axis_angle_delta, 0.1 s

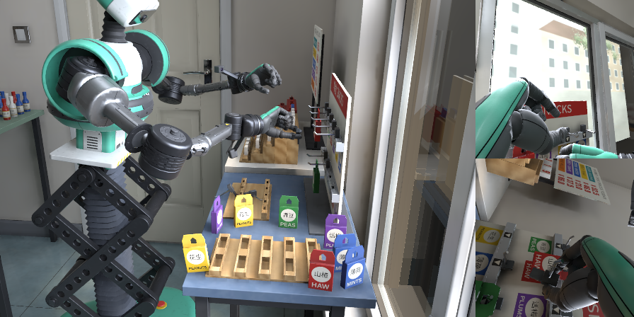R 564 75 214, 95 6 -31, 3 96 27, 6, tips 16 33 124, 16 62 125, 7 45 63, -10 43 56, -22 42 51. L 475 125 346, 36 -87 -34, -62 5 -79, 8, tips 15 -30 124, 15 -63 126, 6 -44 74, -10 -41 66, -21 -39 59. Base. Camera 528 -1213 583, -11 94 -33, 99 11 0

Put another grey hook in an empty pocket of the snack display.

right position: 0.4 6.3 -1.6; rotation: -0.99 0.07 0.16 9.6; gripper: 0.0; thumb: 0.0 1.3 -0.4; index: 0.2 -1.3 -0.4; middle: 0.0 0.0 0.0; ring: 0.0 0.0 0.0; little: 0.0 0.0 0.0
left position: -0.1 0.1 0.5; rotation: 0.31 -0.86 -0.40 1.3; gripper: 0.8; thumb: 0.0 0.0 0.0; index: 0.0 0.1 0.0; middle: 0.0 0.0 0.0; ring: 0.0 0.0 0.0; little: 0.0 0.0 -0.1
base: 0.0 0.0 0.0
